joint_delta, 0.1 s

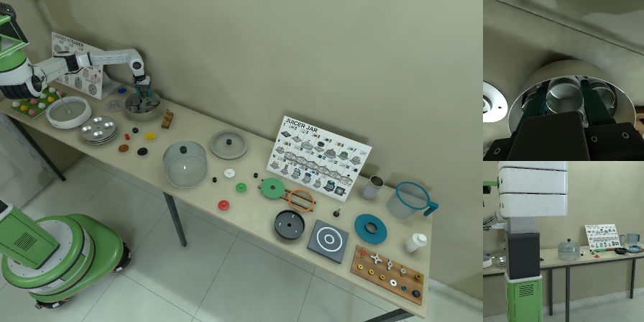R joints -35 71 92 73 -72 -83 -68, 867 -63 883, 0 0 -100, 47 -88 0, 53. Torso joints 484. Base. Camera -107 -1141 1977, 57 24 -79, 44 -90 4

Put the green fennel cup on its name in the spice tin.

R497498503506508504491488 B500500500
